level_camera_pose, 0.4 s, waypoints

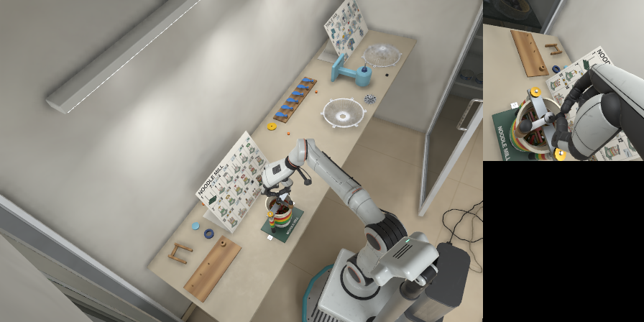R -46 1294 758, 0 100 0, -100 0 -10, 3, tips 24 48 155, 26 79 157, 9 64 89, -14 60 80, -31 59 72. Base. Camera 1527, -13 80 59, 99 16 0
R489824440500600500400500490003t500500500i500500500m500500500r500500500l500500500 B500500500

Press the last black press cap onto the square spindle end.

R489826436501600498400500490000t501507498i501494497r499500500l501500500
